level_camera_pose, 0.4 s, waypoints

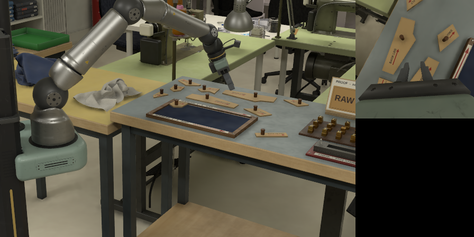R 220 703 2122, 44 90 0, 0 0 -100, 30. Base. Camera 768, 1 37 93, 100 -2 0
R555676781544590500500500400030 B500500500

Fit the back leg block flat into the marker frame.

R579679790543588519540500409030
